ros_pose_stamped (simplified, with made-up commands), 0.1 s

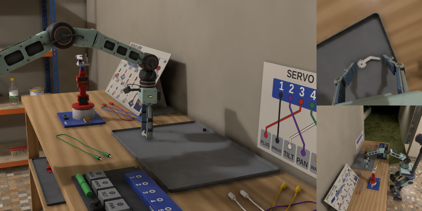R 688 44 24, -1 0 -100, 19 98 -1, 95. Base. Camera 91 -1402 540, 39 88 -25, 91 -40 1
pose: {position: {x: 0.6882, y: 0.0443, z: 0.0244}, orientation: {x: -0.095, y: -0.995, z: 0.003, w: 0.006}}
gripper: {position: 0.0949}
base: {forward: 0.0000, left: 0.0000, turn_left: 0.000}

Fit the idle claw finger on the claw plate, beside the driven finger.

pose: {position: {x: 0.6882, y: 0.0442, z: 0.0242}, orientation: {x: -0.095, y: -0.995, z: 0.003, w: 0.006}}
gripper: {position: 0.0549}
base: {forward: 0.0000, left: -0.0001, turn_left: 0.000}
